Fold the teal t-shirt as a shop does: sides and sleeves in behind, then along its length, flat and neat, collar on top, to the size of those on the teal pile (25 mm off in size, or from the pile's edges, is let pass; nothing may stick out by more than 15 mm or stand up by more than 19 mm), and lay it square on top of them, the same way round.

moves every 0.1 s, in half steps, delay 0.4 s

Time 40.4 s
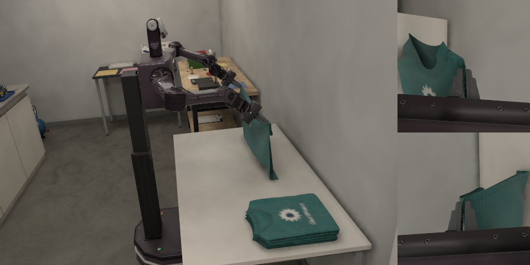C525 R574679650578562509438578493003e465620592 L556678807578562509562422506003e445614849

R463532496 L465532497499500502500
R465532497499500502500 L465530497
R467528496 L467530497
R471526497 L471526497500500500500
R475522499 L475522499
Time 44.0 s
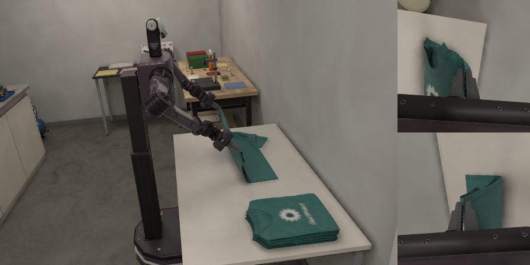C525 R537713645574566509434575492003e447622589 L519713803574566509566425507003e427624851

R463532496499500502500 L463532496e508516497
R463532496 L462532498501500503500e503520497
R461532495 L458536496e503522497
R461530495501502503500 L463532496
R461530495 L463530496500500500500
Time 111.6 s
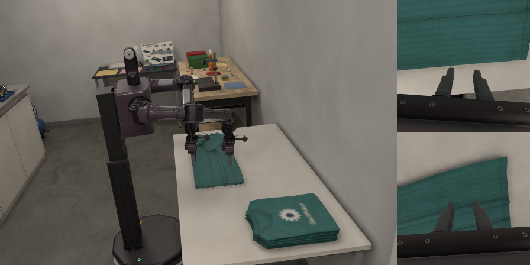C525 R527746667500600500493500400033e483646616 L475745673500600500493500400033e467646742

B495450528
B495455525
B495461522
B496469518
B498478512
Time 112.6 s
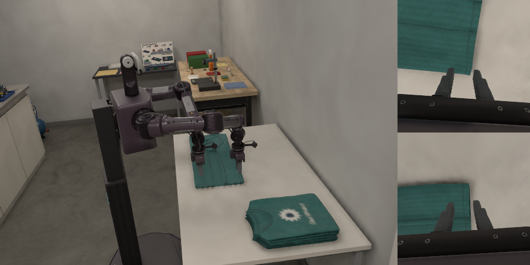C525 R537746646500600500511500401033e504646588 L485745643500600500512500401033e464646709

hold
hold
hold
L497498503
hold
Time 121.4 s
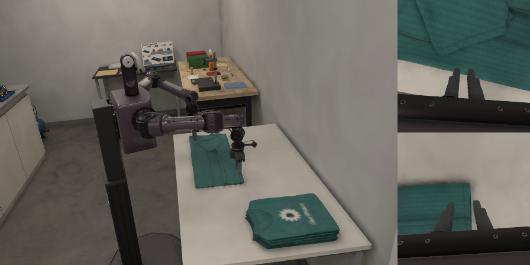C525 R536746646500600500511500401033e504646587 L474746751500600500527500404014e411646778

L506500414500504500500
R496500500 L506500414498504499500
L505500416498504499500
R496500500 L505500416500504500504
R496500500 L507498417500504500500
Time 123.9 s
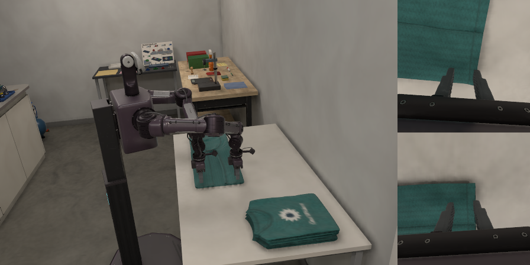C525 R534758648500600500511500401033e505651590 L484757643500600500511500401033e464656708

hold
hold
hold
L499500502
L499500504
hold
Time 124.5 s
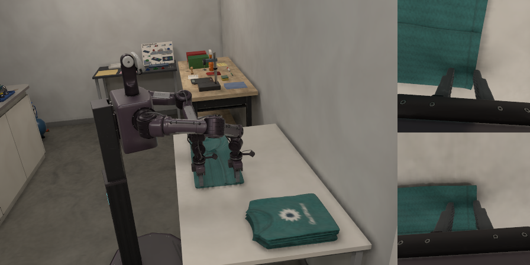C525 R533761648500600500511500401033e505653591 L484760643500600500511500401033e464659706

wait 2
R497502501 L497502501
R497510501 L497508501
R497512501 L497510501
R497506501 L497506501
R497502501 L497502501
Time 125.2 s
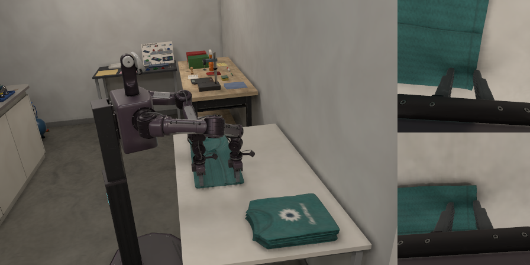C525 R533761648500600500511500401033e505653591 L484761643500600500511500401033e464659706

hold
R497500501 L497500501
R497502501
L497502501
R497502501
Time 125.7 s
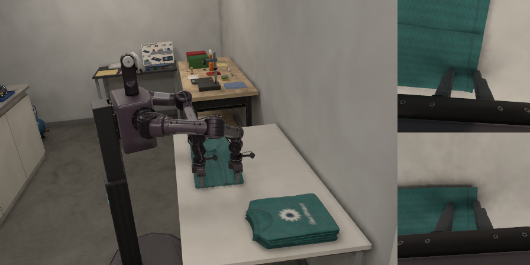C525 R533763648500600500511500401033e505655591 L484763643500600500511500401033e464660706

hold
R497502501
R497504501 L497502501
hold
R497502501500500500495 L497500501500500500495
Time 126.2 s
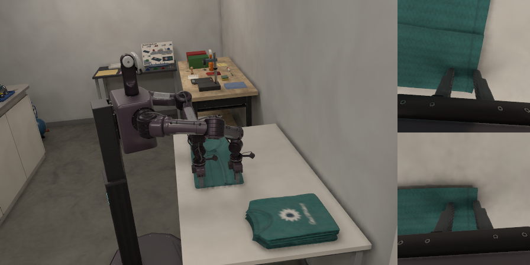C525 R533763648500600500511500401033e505655591 L484763643500600500511500401033e464660706

hold
R497504501 L499502502
hold
L497502501
hold
R497504501500500500496 L497502501500500500496
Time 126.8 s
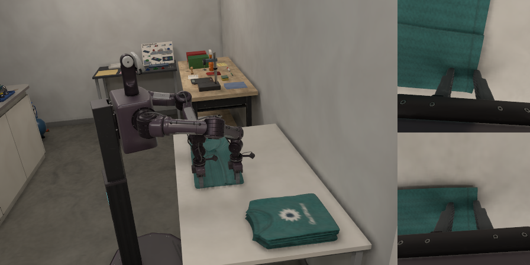C525 R534763648500600500511500401029e505655592 L484763643500600500511500401033e464660706

hold
hold
hold
R496504499500500500495 L499504502500500500495
hold
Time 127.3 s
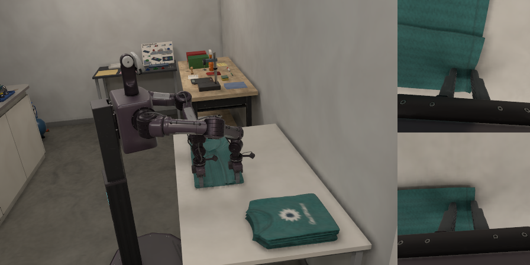C525 R534764648500600500511500401025e505655592 L484763643500600500511500401024e464660706

hold
L497502501
R496504500500500500495 L497502501500500500496
hold
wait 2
R496506499500500500496 L499502502500500500495
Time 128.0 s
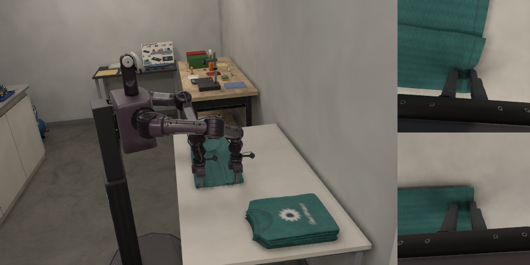C525 R534763648500600500511500401016e505655592 L484763643500600500511500401016e464660706

hold
R496504499
hold
R496504500500500500496 L497502501500500500496
hold
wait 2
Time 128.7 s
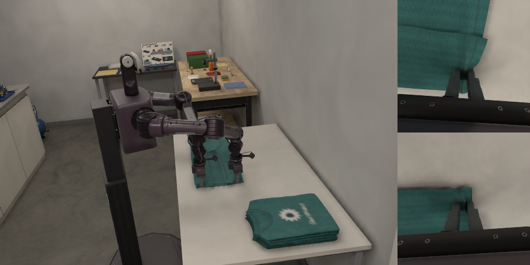C525 R534763648501600500511500401012e505655591 L484763643500600500511500401012e464660706

R496506499499500502497 L497504501500500500497
hold
R496504499500500500503
L497502501
R496504499500500500495
hold
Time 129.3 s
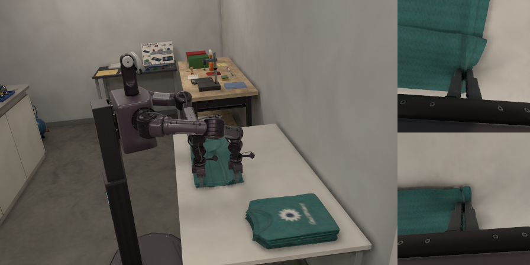C525 R534763648500600500511500401004e505655591 L484763643500600500511500401007e464660706

hold
L497504503
R498506499
L497502501
R496504499
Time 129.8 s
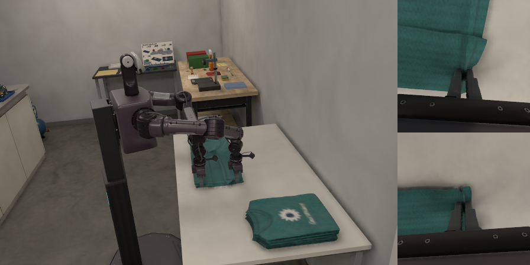C525 R534763648501600500511500401005e505655591 L484763643500600500511500401007e464660705

L497504501
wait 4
R497500501 L497498503
R497494503 L496492505
R497484503 L498486506
R496476505 L496478505
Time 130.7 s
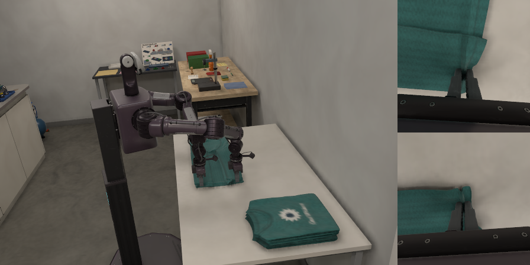C525 R534763648500600500511500401003e505655591 L484763643500600500511500401007e464660706

R498474506499500502500 L493476506
R496476505 L494476509503498499500
R496476509 L496476509
R496476509 L498478510500500500500
R497476512 L496478511
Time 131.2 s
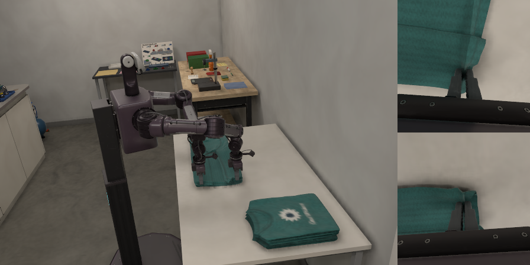C525 R534760649500600500511500401003e505654591 L484760644500600500511500401007e464659707

R496478511 L496478511
R496480509 L496480509
R496482509 L497482507
R497486507 L497488507
R496490505 L498492506
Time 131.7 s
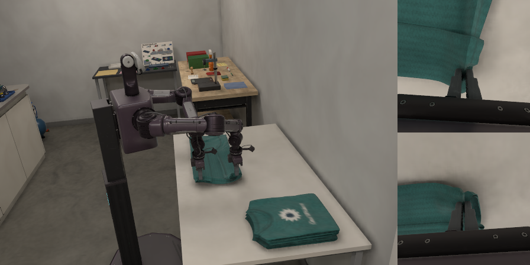C525 R533754651499600500511500401003e505651591 L484754646500600500512500401007e464655710

L497494503
R497498501
hold
hold
R497504497 L499506497
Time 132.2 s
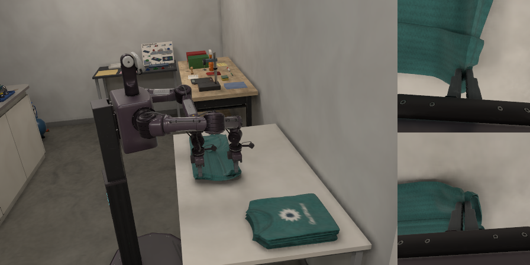C525 R533750653499600500512500401003e505649592 L483750648500600500512500401007e464653713

R498510495 L498512495
R499518491 L498516493
R500522489 L499520491
R498522488 L498524488
R498522488 L498524488
R498522488 L500524489
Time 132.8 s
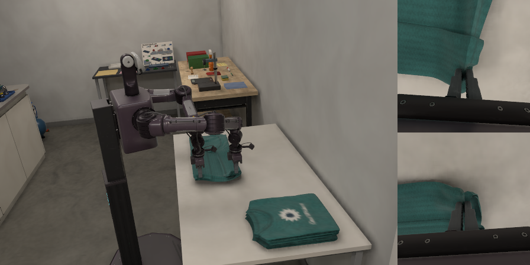C525 R533752652499600500512500401003e505650592 L483752647500600500512500401007e464654712

R497522490 L499522491
R497518492 L498520493
R498514495 L500518496
R499510497 L499514497
R497508497498500499517 L499508497
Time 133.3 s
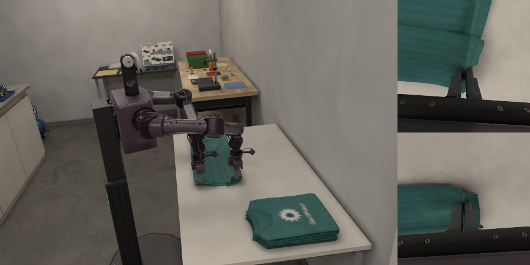C525 R534759649499600500511500401003e505653591 L484759644500600501512501401007e464658708

L498504499
R497498501500500500537
R497494501
R498490499501500498540
R497488501501500498527
